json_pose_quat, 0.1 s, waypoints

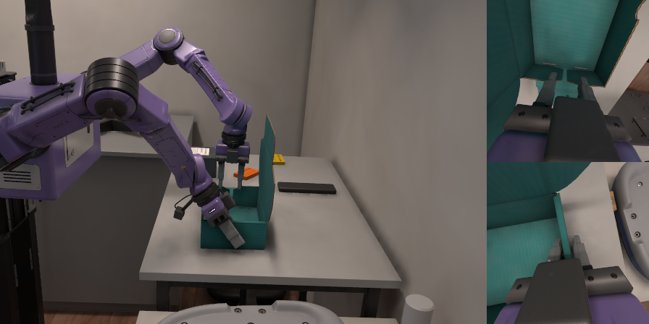R 547 -109 29, 60 -6 -80, 6 -99 12, 23. L 509 130 80, -2 0 -100, -100 -6 2, 44. Base. Camera 579 -1174 603, -3 94 -33, 100 5 6
{"right": {"position": [0.547, -0.109, 0.029], "rotation": [0.048, 0.947, 0.048, 0.313], "gripper": 0.023}, "left": {"position": [0.509, 0.130, 0.080], "rotation": [0.007, 0.727, -0.687, -0.010], "gripper": 0.044}, "base": [0.000, 0.000, 0.000]}

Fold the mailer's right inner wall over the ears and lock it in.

{"right": {"position": [0.553, -0.110, 0.012], "rotation": [0.061, 0.944, 0.047, 0.322], "gripper": 0.029}, "left": {"position": [0.510, 0.131, 0.067], "rotation": [0.013, 0.727, -0.687, -0.011], "gripper": 0.047}}
